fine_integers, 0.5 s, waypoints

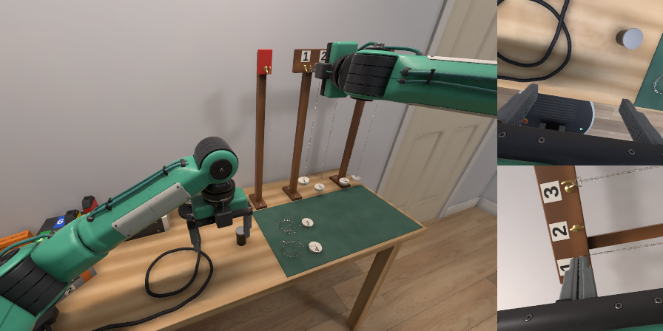R 655 -421 474, 98 -21 -3, -3 0 -100, 1. L 492 -97 132, 0 0 -100, 0 -100 0, 110. Camera 140 -33 527, 82 -30 -49, -34 -94 0
65524,-42104,47442,-11200,13834,-13495,64,49162,-9666,13234,-31392,-28,35,11000

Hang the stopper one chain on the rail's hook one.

65934,-42079,43307,-11207,13827,-13492,0,49173,-9661,13227,-31401,-27,19,11000
